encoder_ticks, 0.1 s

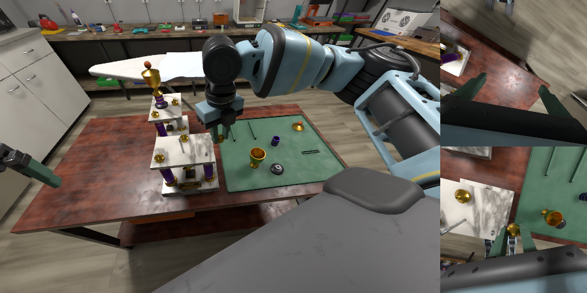R joints 128 40 -86 110 96 -95 -118, 482 -167 202, 1 0 -100, 13 -99 0, 26. L joints 128 54 -79 110 -81 104 -122, 477 265 246, 0 0 -100, 0 100 0, 110. Torso joints 336. Base. Head -26 49. Camera 207 -34 513, 59 -28 -76, -44 -90 0
3500,2506,1065,3297,3144,965,711,26,3506,2657,1148,3305,1129,3227,664,110,336,0,0,2048,1754,2608

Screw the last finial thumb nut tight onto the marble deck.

3526,2457,1076,3296,3170,953,666,20,3516,2657,1154,3303,1136,3234,665,110,329,0,0,2048,1754,2608
